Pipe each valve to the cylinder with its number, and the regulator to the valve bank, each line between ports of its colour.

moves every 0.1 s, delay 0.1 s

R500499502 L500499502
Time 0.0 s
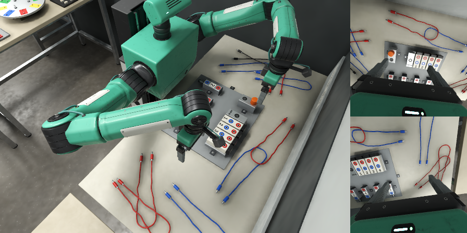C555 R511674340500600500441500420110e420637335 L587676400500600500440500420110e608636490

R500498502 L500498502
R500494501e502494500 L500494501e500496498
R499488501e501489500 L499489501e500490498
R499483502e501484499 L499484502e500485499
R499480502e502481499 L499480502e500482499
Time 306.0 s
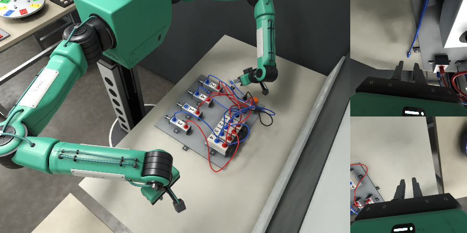C555 R485689305500600500430500429019e394628321 L580724464468576557413500451030e593632512

L490523518
L493521512
L497518507
L499514503
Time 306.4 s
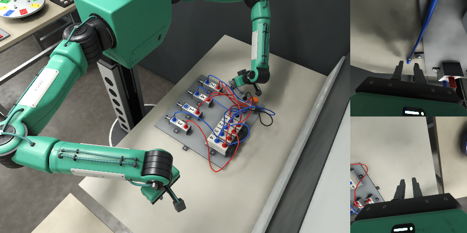C555 R485688305500600500430500429019e394628321 L577733470468576557413499451030e593637515

L499507501
hold
hold
L500501501500500500470
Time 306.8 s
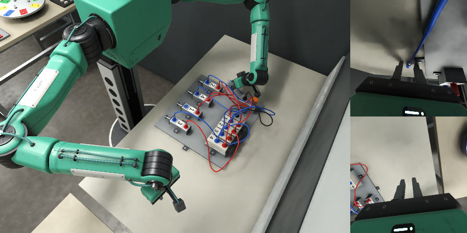C555 R485689305500600500430500429019e394628321 L577736471468576557413500451030e593639515

hold
hold
hold
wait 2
L499489501
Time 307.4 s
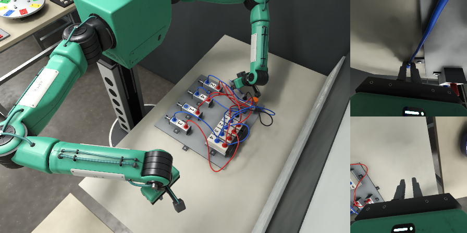C555 R485689305500600500430500429019e394628321 L577736471468575557413500451012e593639515

L498475500499499499500e501485507
L495459497497498499500e502474511
Re503499499 L492450496496498498500
L490445495496498497500
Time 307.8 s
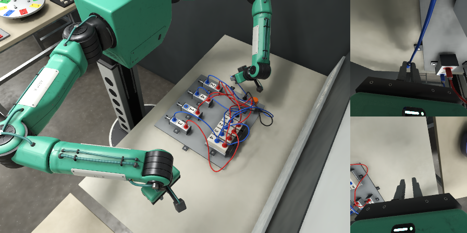C555 R486689305500600500430500429019e394628321 L575724470468578554414500450011e593633518

L489443493496498497500
L488444493495498498500
L488443492495497498500
L488444493495497497500
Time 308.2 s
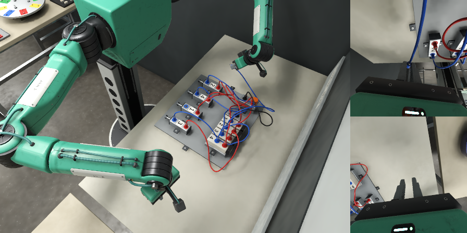C555 R485689305500600500430500429019e394627321 L571700467470583547415500447011e593620526

L488443493495497497500e495472509
L487444492495497497500
L484445490495496496500
L476454484494493495500
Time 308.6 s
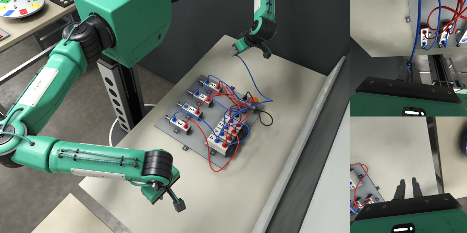C555 R485689305500600500430500429019e394627321 L566679463472587540417500444011e591608532

L466465477492490494500e496479491
L458480470491487493500e497480482
L453492467491485492500e498482474
L451499466491484491500e498483468
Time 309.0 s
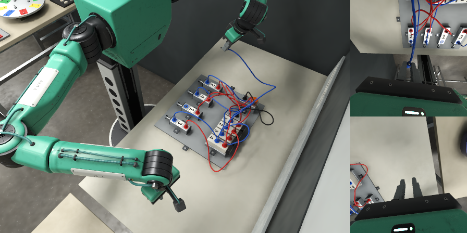C555 R485689305500600500430500429019e394627321 L550663452477594525428501431011e589599529

L452501466491484490500e495481461
L452502466491484490500e491477454
L454505468492485489500
L466510477492489488500
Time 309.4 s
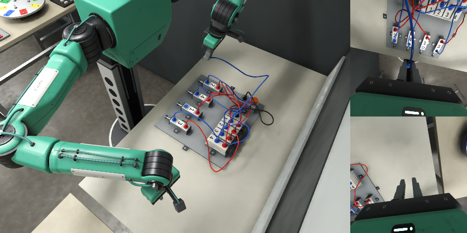C555 R485689305500600500430500429019e394628321 L529664438488599509446501416011e586590512

L480514486493493489500
L491510495495497494500
L497504500498499498500
hold
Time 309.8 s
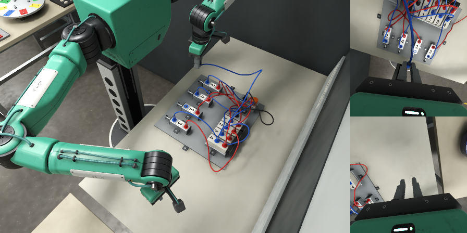C555 R485689305500600500430501429019e394627321 L521668432500600500454500411011e581583498

hold
hold
hold
hold
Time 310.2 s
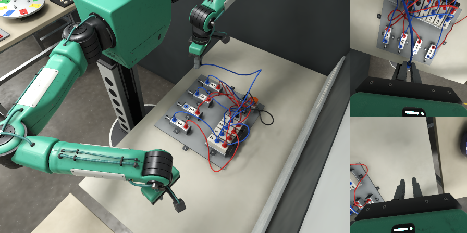C555 R485689305500600500430500429019e394627321 L521668432500600500454500411011e581583497

hold
hold
L494507497497498495500
L488517492495496489500
L487530490492496481500
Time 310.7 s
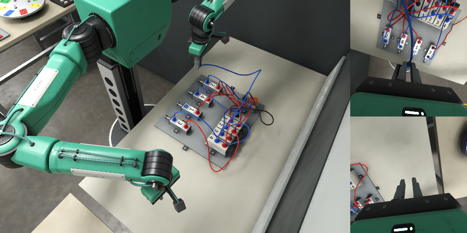C555 R486689305500600500430500429019e394627321 L521670432502600499455500411011e580582495

L489541491490497476500
L490546493489498474500
L490547494488499474500
L491546494488499474500e453548417
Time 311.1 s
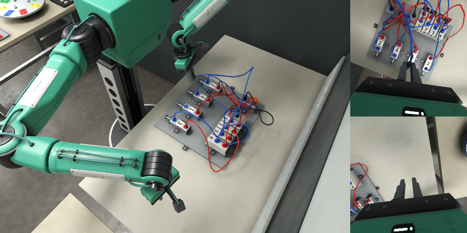C555 R485689305500600500430500429019e394627321 L516686427534593486460501408011e565579466

L491545495489498474500e463577428
L491544496491498478500e476588448
L493541498493499484500e488586471
L496534501496500491500e498570490
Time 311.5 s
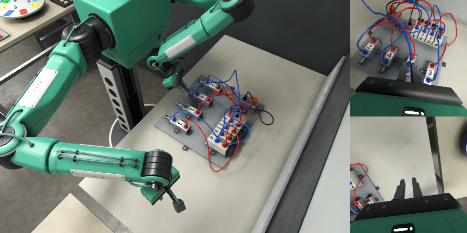C555 R485689305500600500430500429019e394627321 L512706424564572474462501407011e548607436

L499526502498500496500e505547500
L500514502e505523503
Le503507502
hold
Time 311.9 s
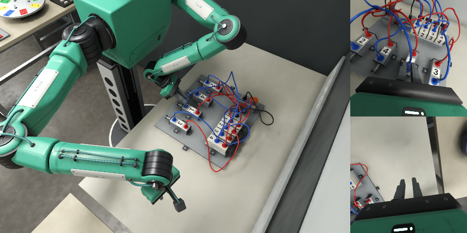C555 R485689305500600500430500429019e394628321 L511717424570565471462500407011e548629433

hold
L499503502e502507502
L499506502e505514504
L500507502e506515505
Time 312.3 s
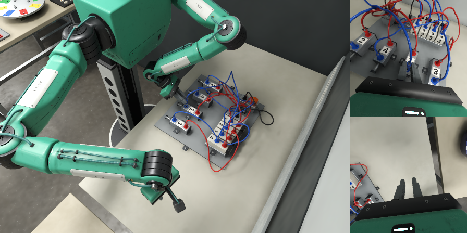C555 R485689305500600500430501429019e394627321 L511718424570565471462500407011e548630434

L500505501e505513505
L499503501e506511505
L499503502e506513506
L500503502e506512506
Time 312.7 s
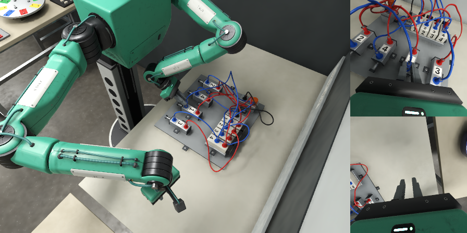C555 R485689305500600500430500429019e394627321 L511720424570565471462500407011e551636436

L500502501e504510505
Le503508504
L500500501500500500500
hold
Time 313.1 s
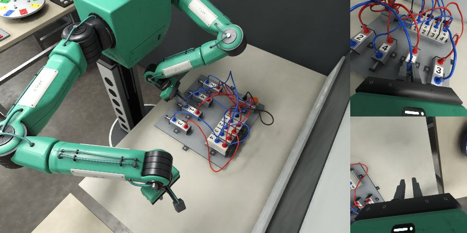C555 R485689305500600500430500429019e394627321 L511721424570565472463500407011e553640438

hold
L500502501
L500504501e503508504
Le504509505
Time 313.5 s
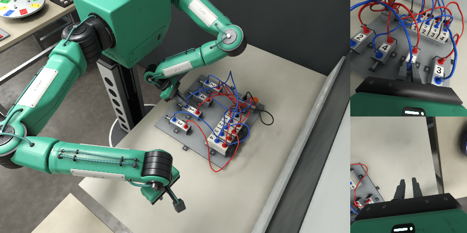C555 R485689305500600500430500429019e394627321 L511722424570565472463500407011e553641438

hold
hold
hold
L500504501
L500507501
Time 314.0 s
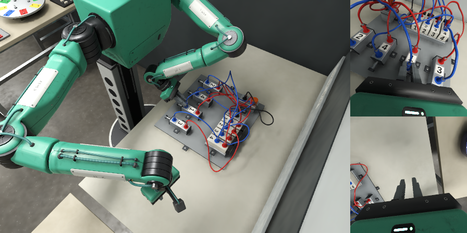C555 R485689305500600500430500429019e394627321 L511722424570565472463500407011e554643439

L500509501
L500511501e504513506
L500513501502500504500e511515512
L500512501502500506500e512512513
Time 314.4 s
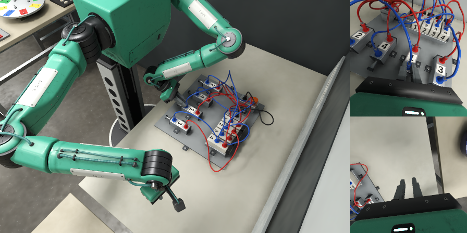C555 R485689305501600500430500429019e394627321 L510724424571564471463500407012e553646440

L500512501500500502500
L499511501499501496500
L499510501500501499500
L499510501502500505500
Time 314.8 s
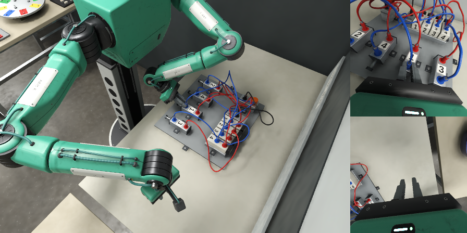C555 R485689305500600500430500429019e394627321 L511725424573561471463500407012e553650440

hold
L500509501502501505500
hold
hold
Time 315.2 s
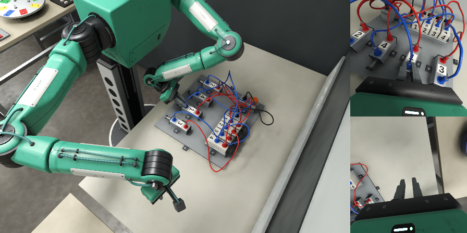C555 R485689305500600500430500429019e394627321 L511725424573562471463500407012e554650441

L500506501
L500504501
L500501501
L500498501501500503500
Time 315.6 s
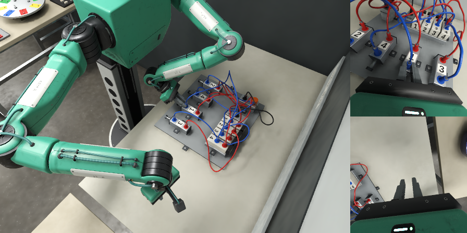C555 R485689305500600500430500429019e394627321 L511725424572563471463500407012e554650441

hold
hold
L499498501
hold
L499498501500500500510
